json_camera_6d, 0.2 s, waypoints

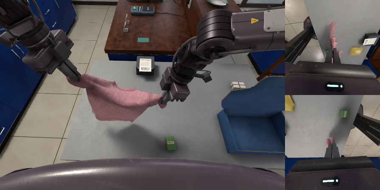R 81 21 506, -26 60 76, 15 80 -58, 2. L -205 -57 411, 26 54 80, 24 -84 49, 3. Base. Head 0 57. Camera 706, 0 -54 -84
{"right": {"position": [0.081, 0.021, 0.506], "rotation": [0.955, 0.032, 0.295, 0.151, 0.802, -0.577], "gripper": 0.002}, "left": {"position": [-0.205, -0.057, 0.411], "rotation": [-0.937, -0.060, 0.344, 0.235, -0.837, 0.493], "gripper": 0.003}, "base": [0.000, 0.000, 0.000], "head": [-0.001, 1.000]}

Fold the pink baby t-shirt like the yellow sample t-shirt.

{"right": {"position": [0.082, 0.010, 0.485], "rotation": [0.973, 0.025, 0.228, 0.113, 0.812, -0.573], "gripper": 0.000}, "left": {"position": [-0.213, -0.050, 0.410], "rotation": [-0.951, 0.035, 0.307, 0.136, -0.845, 0.517], "gripper": 0.002}, "base": [0.000, 0.000, 0.000], "head": [-0.002, 1.000]}
